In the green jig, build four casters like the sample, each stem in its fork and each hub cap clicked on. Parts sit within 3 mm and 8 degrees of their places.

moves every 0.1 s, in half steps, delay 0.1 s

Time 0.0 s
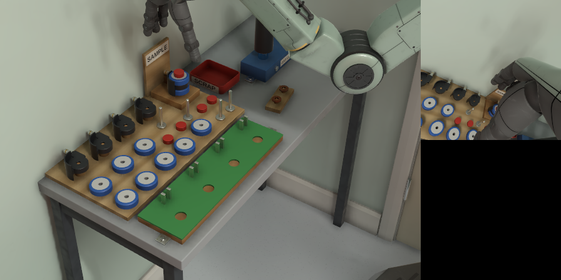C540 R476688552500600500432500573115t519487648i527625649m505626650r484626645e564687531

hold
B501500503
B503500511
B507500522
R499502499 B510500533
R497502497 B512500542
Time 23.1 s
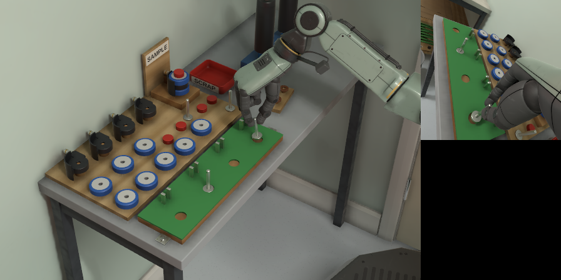C540 R520745563503600501404503474000t520546648i522567650m508554576r486552567e613717532

R500496500
R500498500
R500502500
R507510501499498504500
R513516501497498509500t503510497i502486495
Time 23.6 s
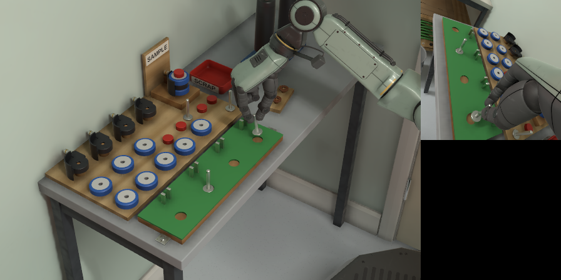C540 R520745563503600501403503474000t520546648i522567650m508554576r486552567e614717531

R508518500
R501518499500500500500
R493512499
R490504499
R500502500497502509500
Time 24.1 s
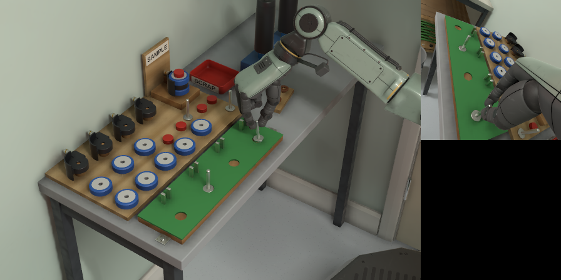C540 R521749563501600500404501474000t520545648i522567650m508554576r486552567e616717530

R510502501495502517500
R516502504495500520500
R513504504496500519500
R507504501498500511500
hold
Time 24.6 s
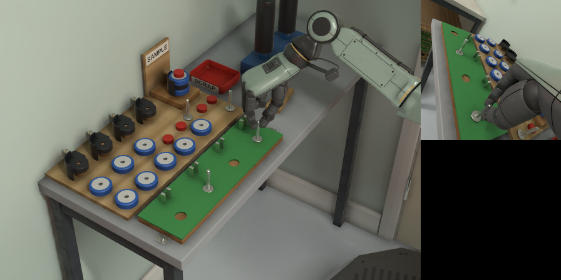C540 R523750564486599497404486474000t520545648i522566650m508554576r486552567e622717524

hold
Rt502509497i502490496
R500502500t500503499i500497499
Rt500499500i500501500
hold
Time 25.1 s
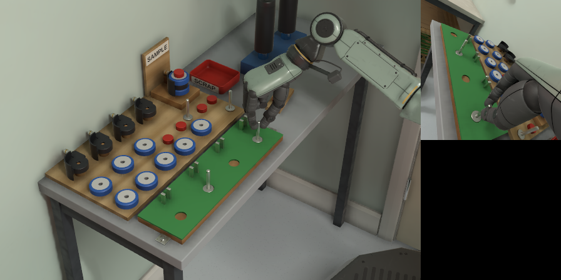C540 R523750564485599497405485474000t519544649i522567650m508554576r486552567e623716524

R500498500i500501500
R500494500t501499500i500501500
R500476500t501497500i500503500
R497456506499500499500t500493500i499507500m500499503r500498503
R481456535500500497500i499507500m500500505r500497507
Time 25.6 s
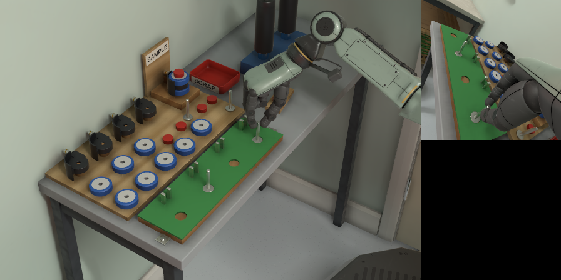C540 R522746564485599496405485474001t520541649i522570650m508554576r487552567e621717525

R463468566503500494500m500497507r500497509
R452480587503500491500m500499508r500498507
R449488592500500492500m499501505r500500505
R455494584501500493500m499502504r500500503
R463498572503500494500m500500503r500500502
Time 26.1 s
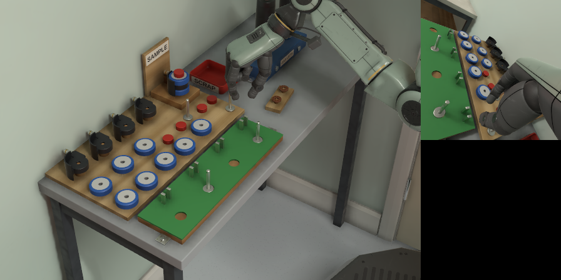C540 R512740584492600497404491474009t520536649i521576650m508552586r487548578e601716544

R474506552503500497500m500500503
R483510533m500500502r500500501
R492508514
Rm500500501
R501500499501500499500
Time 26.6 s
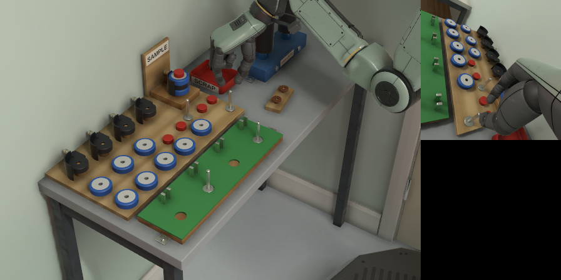C540 R507741594494600498404493474009t520536649i521576650m508553589r487548580e595714550

hold
hold
R501518499
R503536500
R501540501
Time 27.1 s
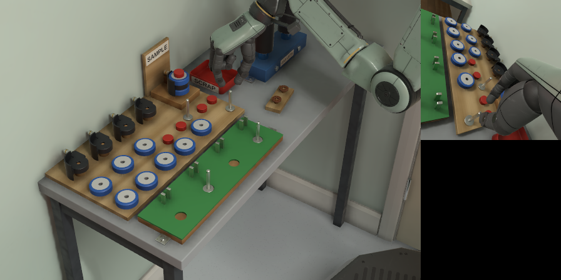C540 R507744594495600498404494474009t520536649i521576650m508552589r487548580e596715550

R501536501
R500526500
R500514500t500502500i500497500
R500506500t500505500i501494500
R501504499i501494500
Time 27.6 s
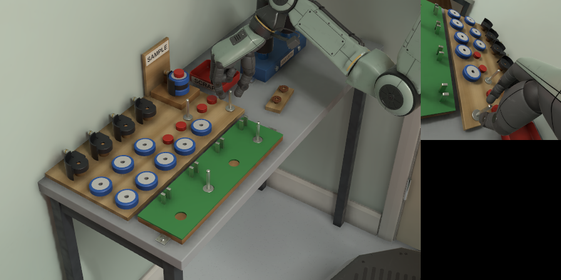C540 R507751595494600498404494474007t520537649i521575651m508552589r487548580e597715549

Rt500504500i501494500
Rt499504500i500494500
Rt499504500i500494500
Rt500504500i501494500
R500498497t501502499i501495498
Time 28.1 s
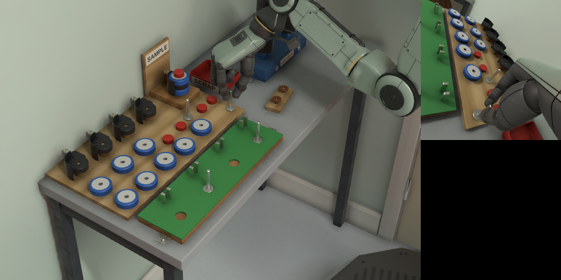C540 R507751594494600498404494474000t519543649i522567651m508552590r487548580e597715548

R500482486t501507497i501491496m500500498r500500498
R499468469t502513495i502489495m500500496r500500496
R499466439501500499500t502517495
R498470411503500494500m500500496r500500496
R499476395501500493500t502513496m500500496r500500497
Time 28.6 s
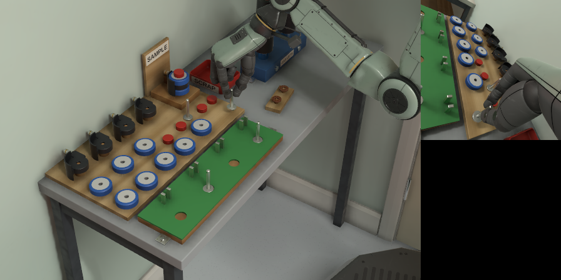C540 R507745584496600499404495474000t519544648i523565650m508553586r487548576e600716543

R498482391501500493500i502487495m500500496r500500497
R499486392501500493500t503510497m500500496r500501497
R499488395500500494500
R499494404498500496500t503511497m500500496r500501497
R498498417498500496500
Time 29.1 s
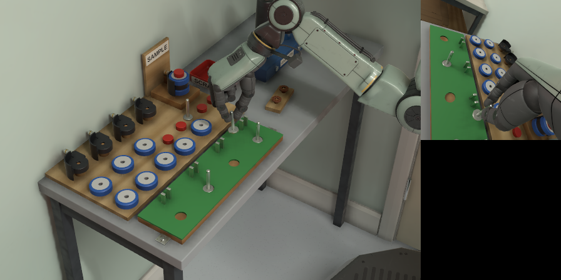C540 R507741555502600501403502474000t519544648i523565650m508553580r487549571e606717535

R498502441500498497500m500501497r500501497
R499506463
R499506483
Rr500501499
hold
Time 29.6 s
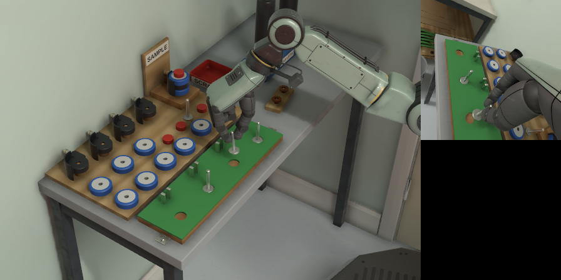C540 R506742543504600502404504474000t519544648i523565650m508554576r487551568e608717534

hold
R501524501500500497500
R503546503
R501542501501500496500
R499524499501500496500
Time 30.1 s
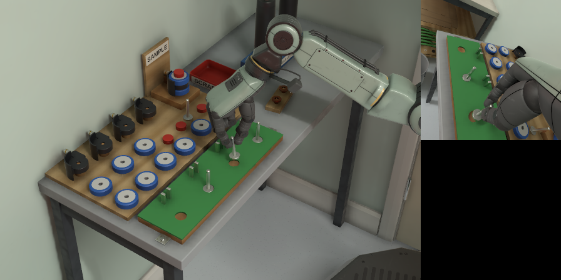C540 R507748543506600502404506474000t519544648i523565650m508554576r487551567e610717533

R494510497
R491504497
R500502500497502509500
R509502503495502517500t504512496i501488496m500500499
R513502504494500521500
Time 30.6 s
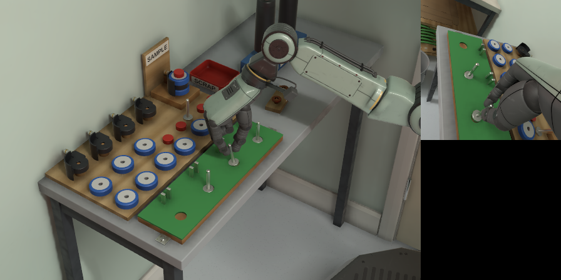C540 R506751543503600501403503474000t519544648i523565650m508554576r487551567e613717532

R513502504495500520500
R507502501498500511500
hold
hold
hold
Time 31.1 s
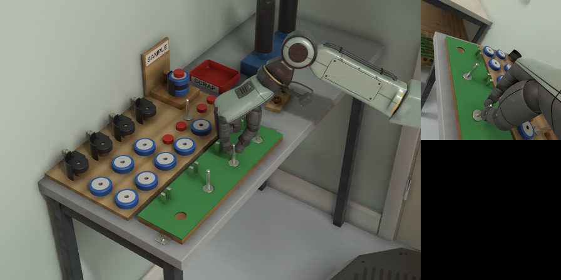C540 R508751543492600498404492474000t520545648i522566651m508554575r487551567e619717530

Rt502508498i502490497
R500502500t501503499i501497499
Rt500499500i500501500
hold
R500500500t500499500i499501500
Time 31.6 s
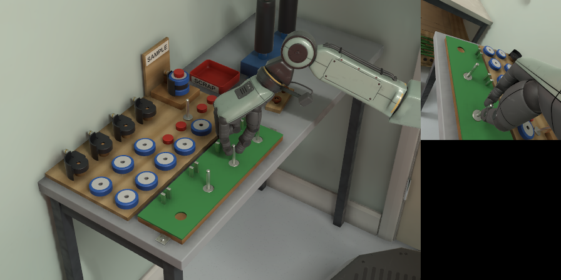C540 R508751543492600498404492474000t520543648i522567651m508554575r487551567e619717530

R500496500
R500474500t500497500i499503500
R499452504t500493500i499508499m500499503r500499503
R485450522t500493500i499509499m500499505r500497507
R472460542i499506499m500497507r500497508
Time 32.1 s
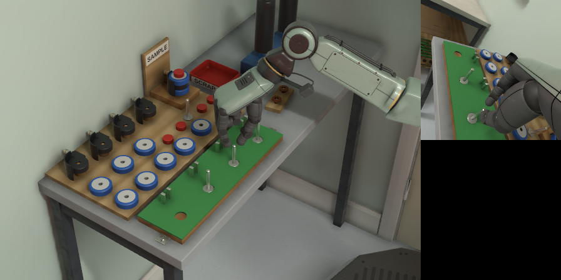C540 R506743545492600498404491474007t520537648i521574650m508553578r487550571e615717532

R458472562500500497500t500499500i500502500m500500508r500499507
R450482577r500500505
R446490584m500501505r500500504
R446494584
R448498582501500499500m500500503
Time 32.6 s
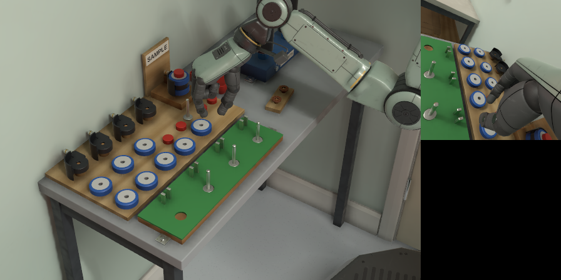C540 R493739566493600497404493474009t520536648i521576650m508552588r487548579e595715542

R449500581
R454504572
R462508558
R473510541
R484510526
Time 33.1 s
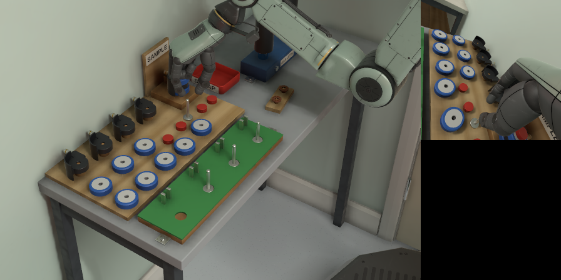C540 R482740584494600497404494474009t520536648i521576650m508552589r487548580e582710553

R492506512
hold
hold
R501500499501500499500
hold
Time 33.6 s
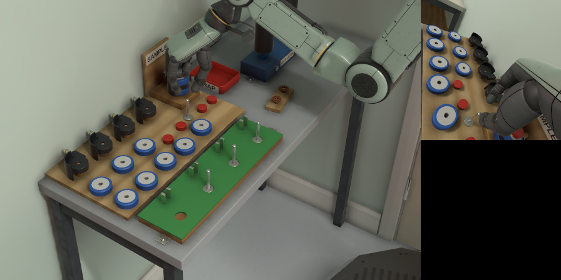C540 R481741585494600498404494474009t520536648i521576650m508552589r487548580e581710554

hold
R500518500
R501538501
R503542500
R501538499
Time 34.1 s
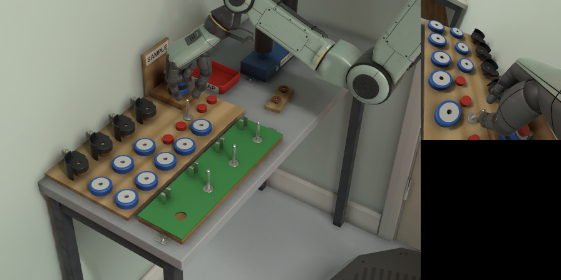C540 R481747586495600498404494474009t520536648i521576650m508552589r487548580e582711553

R500526500
R500514500t500501500i500499500
R500506500t499504500i500496500
hold
Rt499504500i500496500
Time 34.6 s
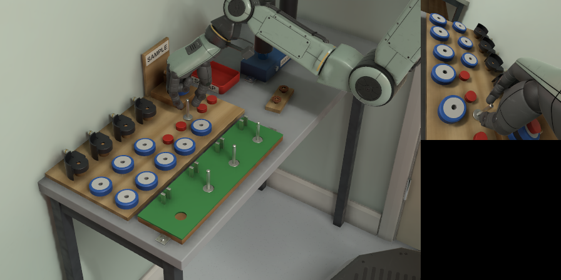C540 R481752585494600498404494474005t519539648i521573650m508552589r487548580e583711552

R500500500t500504500i500496500
Ri500496500
Rt500504500i500495500
Rt500504500i500495500
Rt500504500i501495500
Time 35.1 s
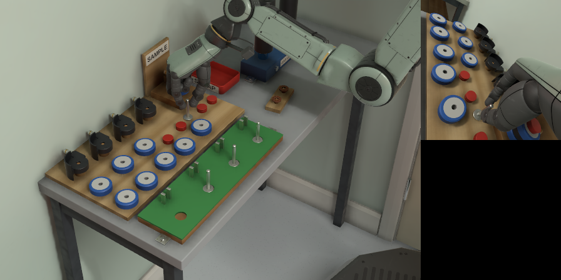C540 R481752585494600498404494474000t519543649i522568651m508552589r487548580e583711552

R500486492t501502499i501497499
R499468477t501507498i501492497m500500497r500500497
R498462449t502512496i502488495m500500496r500500496
R497468421500500497500
R497478404501500496500t502513496i502488496m500500496r500500496
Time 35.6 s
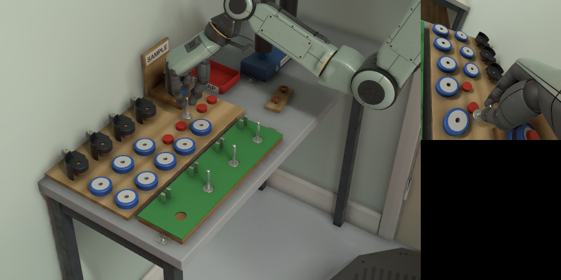C540 R481745575495600499404495474000t519544648i522565650m508552586r487548576e584712548

R495484397501500496500m500500496
R496488395m500500496r500500497
R496488395500500497500m500500496r500501497
R496492395500500494500
R495492397m500500496r500501497
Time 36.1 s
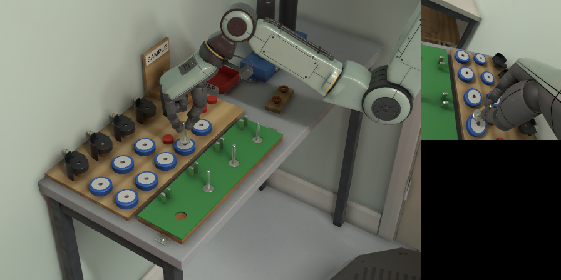C540 R480741546499600500403499475000t519544648i522566650m508553580r487549571e586714539

R495494397500498497500
R496496395500498497500m500501497r500501497
R496496395500500497500
R495498397500500497500
R495502405498500496500r500502499
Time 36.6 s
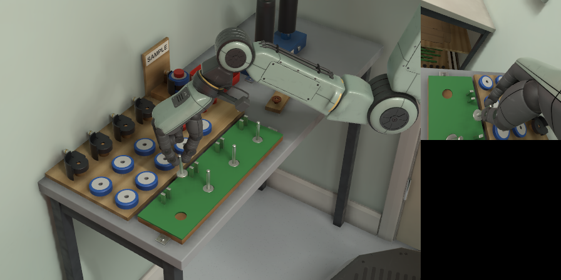C540 R478740516502600501403503474000t519544648i522566650m508554576r487550568e585714531

R497504418500500497500
R498506441
R500506462
R499504480
R500502494499500499500
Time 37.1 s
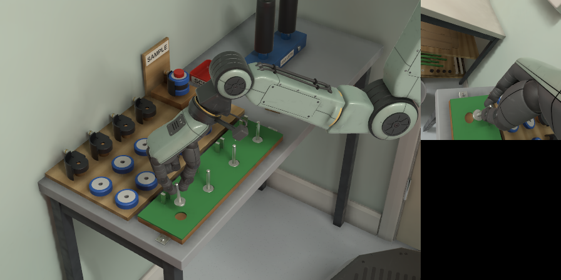C540 R478742501504600502403504474000t519544648i522566650m508554576r487552567e583713527

hold
hold
R501526501
R503550500500500497500
R503542500501500496500
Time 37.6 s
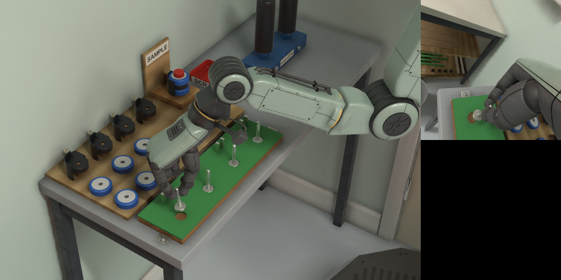C540 R478747501506600501404506474000t519544648i522566650m508554576r487552567e584713528

R497524500501500496500
R493512499
R493504499499500501500
R500502500497500509500
R509502503496500519500
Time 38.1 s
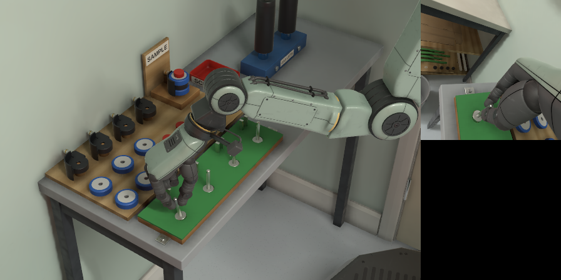C540 R477751501505600501403505474000t519544648i522566650m508554576r487552567e585713528

R514502502495500520500
R513502504495500517500
R506502503498500511500
hold
hold
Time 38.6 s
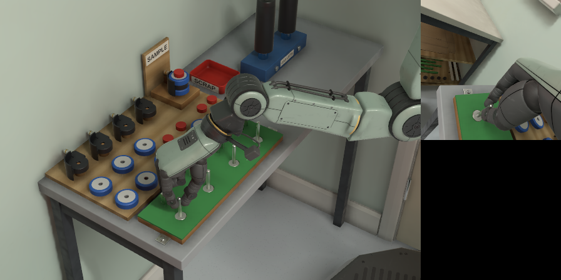C540 R479751502492600498404492474000t519544648i522566650m508554576r487552567e594716529

hold
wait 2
R500502500
Rt504513496i502489496
hold
hold
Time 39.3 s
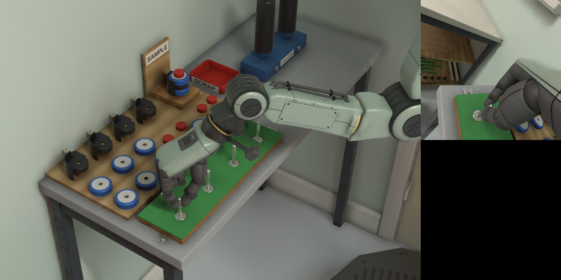C540 R479751502492600498404492474000t520544648i522566650m508554576r487552567e594716529

R499504499t501507498i500494498
Rt499500500i499500500
R501504499t500499500i500501500
hold
R500502500t500499500i500501500
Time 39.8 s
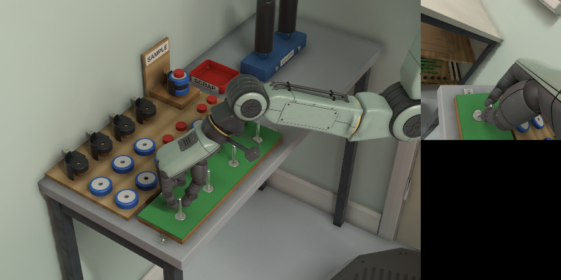C540 R479752502492600498404492474000t519542649i522567650m508554576r487552567e594716529

R500492500t500499500i500501500
R500462500t500495500i499506500m500500501r500500501
R499438501t501493500i499509500m500500502r500498505
R500454500t501495500m500499508r500496508
Rm500499506r500497508
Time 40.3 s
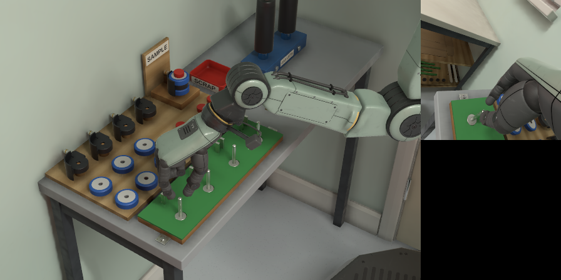C540 R479742502492600498404492474009t519536649i521575650m508553579r487550572e592715529

Rm500497506r500499507
Rm500498505
Rm500502504r500500503
Rt499495501i500507501m499503506
Rt499481503i501521503m498503523
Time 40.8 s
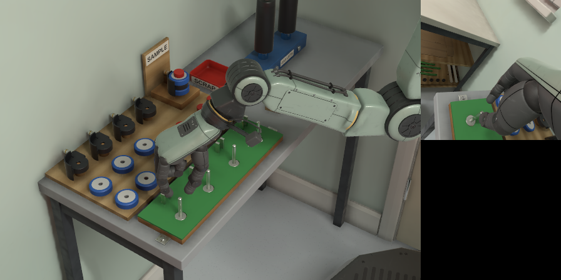C540 R479742502492600498404492474011t520535649i521578651m508553588r487548579e592715529

Rt500464501i504536501m497532553
Rt501460498i507538497m499560555
Rt501470496i507527496m501562535
Ri506513497m502543509
Rm502520500
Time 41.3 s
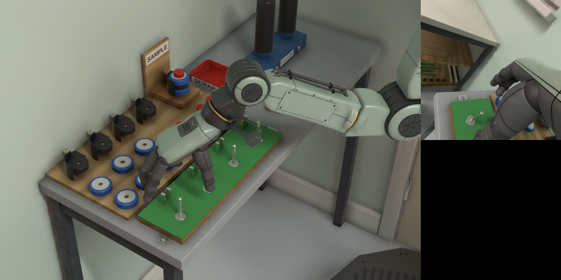C540 R479742502492600498404492474113t520489648i529625649m507617650r487548579e592715529

hold
hold
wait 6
R496500502t500504501i500499500m500499500
R475500512t500508501i500493501m500495500
R451502523t500510501i500490501m500492500
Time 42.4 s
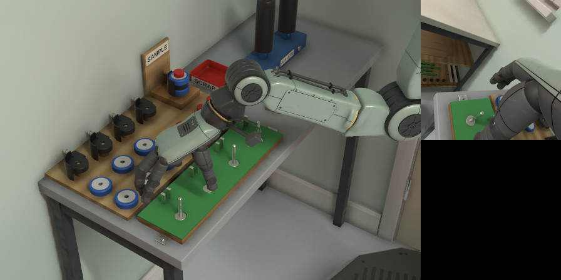C540 R478743502492600498404492474115t520489648i531624649m508625650r487548579e590715529

R433504533500500497500t499511500i500489500m500490500
R419506540501500496500t499510500i500490500m500490500
R414506543501500496500t500511500i500490500m500489500
R414506543501500496500t500511500i500490500m500489500
R415506541501500496500t500511500i500489500m500489500
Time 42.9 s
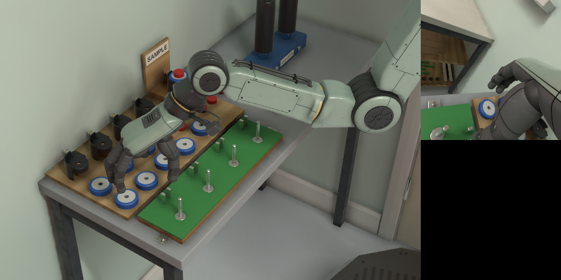C540 R458744512496600498404496474082t519507649i530606650m508609649r487548579e569707531

R418508541503500497500t500510500i500490500m500489500
R428510536501500499500t500503500i500495500m500494500
R440510529501500499500t500502500i500496500m500495500
R458510521t500497500i501500500m500500501
R475510512t500502500i500498500m500498500
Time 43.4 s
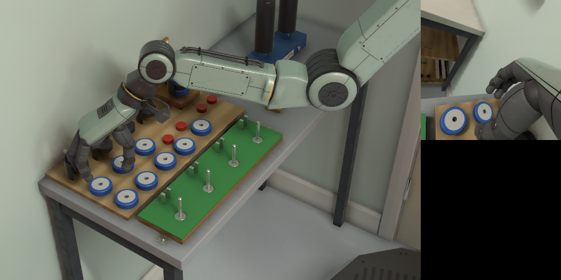C540 R438747522500600500404500473060t519516649i530595650m508596650r487548579e551696534

R490508505t500501500
Rt500501500i500499500m500499500
Rt500506500i500497500m500497500r500500499
R500500500t500501500i500499500m500499500r500500501
R500504500t500503500i500498500m500498500r500500501
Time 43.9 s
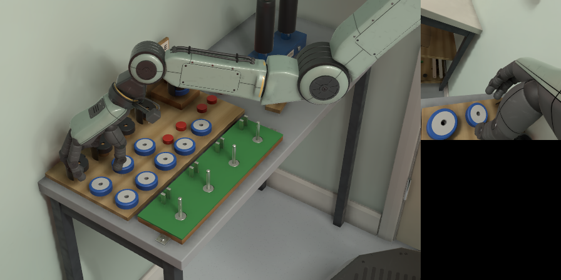C540 R436748523500600500404500474055t520519649i531593650m508594650r487548579e550696534

R500520500t500499500i500501500m501500500
R501536499
R501542499
R501540501
R501528501m499500500
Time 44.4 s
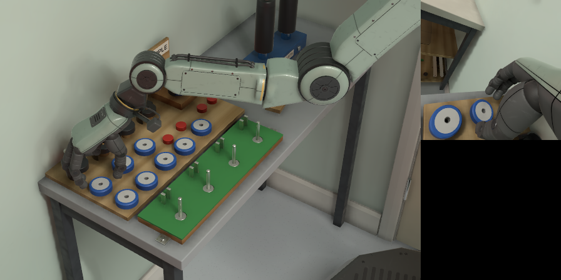C540 R436756523500600500404500474055t519519649i531593650m509594650r487548580e550696534

R500516500t500502500i500498500m499498500
R500508500500502500500t500505500i500495500m500495500
Ri500495500m500495500
Rt500505500i500495500m500495500
Rt500504500i500495500m500495500
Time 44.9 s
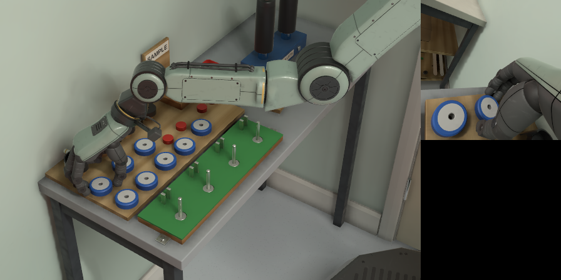C540 R436759523500600500403500474046t520523649i531589650m508589650r487548580e550696534

Rt500500499i500495500m500499500
Rt500503499i500499499m500499499r500500499
Rt501511498i499496499m500496499r500500497
Rt501519497i499494499m500492498r500500496
Rt501520496i499491498m500491497r500500496
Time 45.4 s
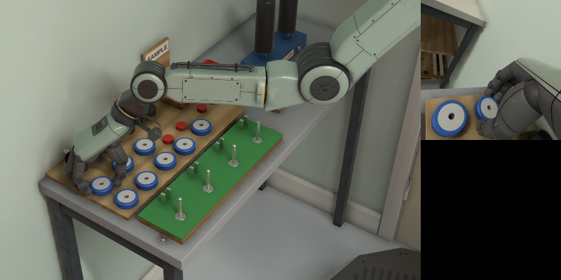C540 R436759523500600500403500474043t520525648i531586650m508587650r487549578e550696534

R500498500i499490498m500490497r500500496
Rr500500497
Rt502519496r500500497
Rr500501497
hold
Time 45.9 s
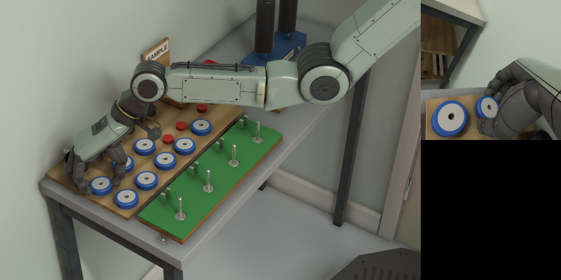C540 R436759523500600500403500474041t520526648i531586650m508587649r487549573e550696534

R500490500r500501497
R500470500
R517460491r500501497
R545462479
R565466468
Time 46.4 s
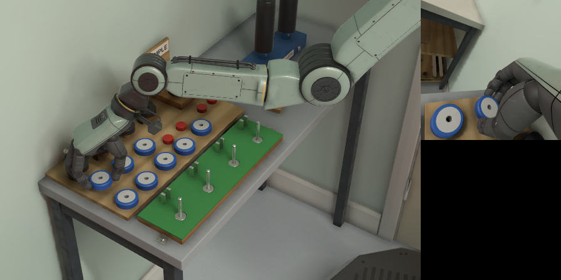C540 R439753522500600500403500475041t520526648i531586650m508587649r487550568e555699533

R576470462
R581472460
R581476460
R581478460
R582480459
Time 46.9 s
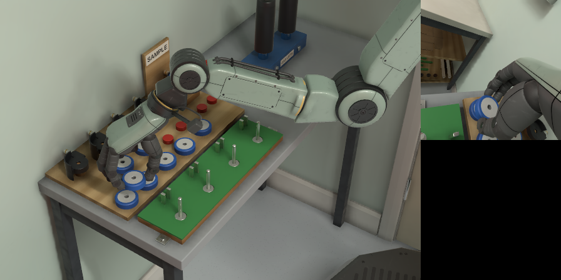C540 R460745511499600500403499475041t520526648i531586650m508587649r487551568e574710529

R576484462
R565490468
R550496476
R535502480
R521504489
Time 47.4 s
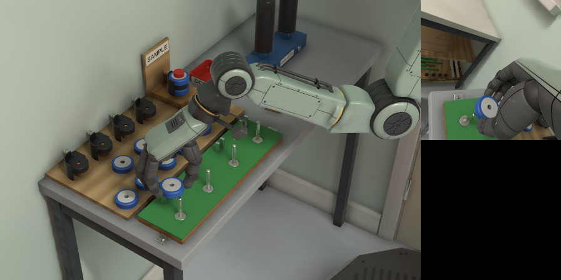C540 R478742503499600500403499475041t520526648i531586650m508587649r487551568e586714528

hold
R501502499
hold
R500500500
R501502501
